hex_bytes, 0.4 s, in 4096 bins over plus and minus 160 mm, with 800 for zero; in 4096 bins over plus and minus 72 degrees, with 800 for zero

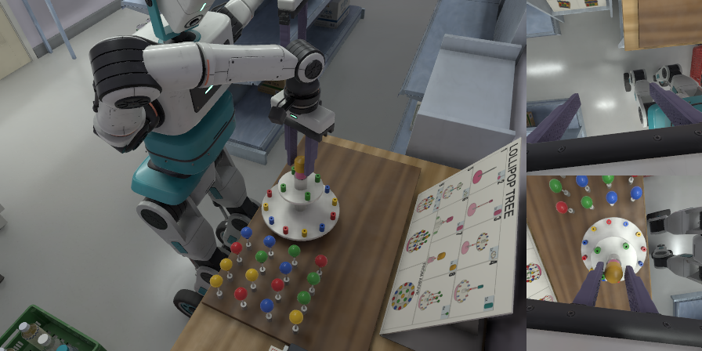R 49 608 601, 0 100 0, -72 0 70, 39. L 60 564 1052, 0 100 0, -40 0 -92, 128. Base. Camera 823, -4 73 68, 100 6 0

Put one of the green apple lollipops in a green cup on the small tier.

7FF7FF6BF7FF8007E9B15800800800800800800000800800800
